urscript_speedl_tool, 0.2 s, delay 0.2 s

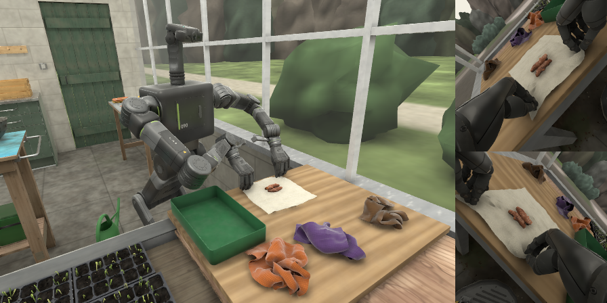R 60 591 1092, 0 100 0, 72 0 -69, 0, tips 16 47 121, 23 56 125, 5 55 125, -12 51 122, -27 53 109. L 220 592 1198, 1 100 -7, -25 7 97, 0, tips 15 -46 125, 22 -51 126, 6 -48 125, -13 -47 121, -28 -48 109. Base. Camera 1379, -1 36 93, 100 4 0

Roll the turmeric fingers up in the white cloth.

speedl(in_tool([0.003, -0.016, 0.004, 0.00, 0.00, 0.00]), a=5) # right
rq_move(255) # right
set_thumb([0.000, 0.000, 0.000]) # right
set_index([0.000, 0.000, 0.000]) # right
set_middle([0.000, 0.000, 0.000]) # right
set_ring([0.000, 0.000, 0.000]) # right
set_little([0.000, 0.000, 0.000]) # right
speedl(in_tool([0.007, 0.026, -0.002, 0.00, 0.00, 0.00]), a=5) # left
rq_move(255) # left
set_thumb([0.000, 0.000, 0.000]) # left
set_index([0.000, 0.000, 0.000]) # left
set_middle([0.000, 0.000, 0.000]) # left
set_ring([0.000, 0.000, 0.000]) # left
set_little([0.000, 0.000, 0.000]) # left
set_base([0.000, 0.000, 0.00])
